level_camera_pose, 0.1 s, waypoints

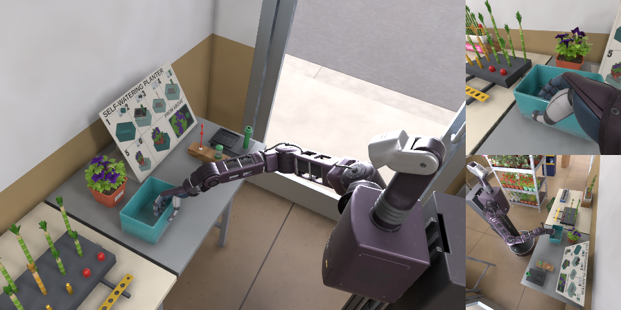R -112 995 722, -25 76 -60, -92 0 38, 30, tips 13 19 104, 18 61 105, 3 62 105, -10 60 102, -23 62 92. Base. Camera 1084, 8 69 72, 99 -11 0
R472749431475576440408500538030t500500500i500500500m500500500r500500500l500500500 B500500500

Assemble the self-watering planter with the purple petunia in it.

R472749431475577441408500538026t500502499i500499500m500499500
